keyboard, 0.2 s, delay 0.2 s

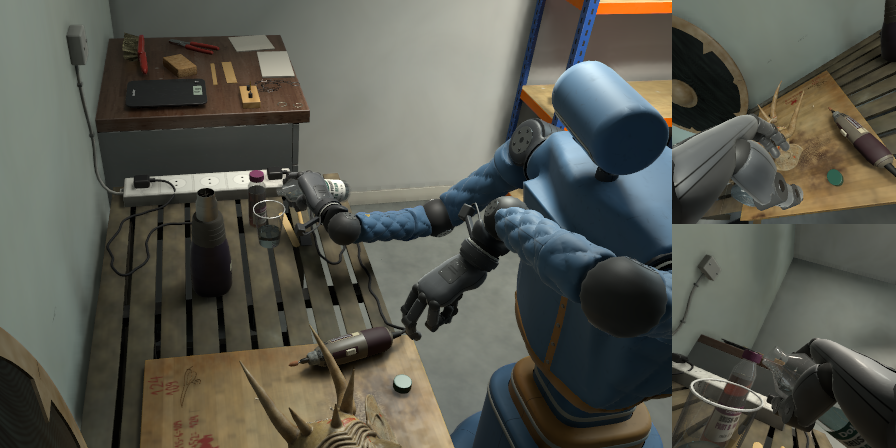R -65 883 1365, -53 58 62, -11 -78 62, 8, tips 17 29 121, 25 60 121, 6 48 122, -13 57 119. L 202 788 833, 0 100 0, 88 0 48, 52, tips 17 -12 124, 27 -81 125, 6 -81 125, -13 -40 66. Camera 961, 3 58 81, 100 -5 0

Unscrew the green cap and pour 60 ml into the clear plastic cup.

R> x8
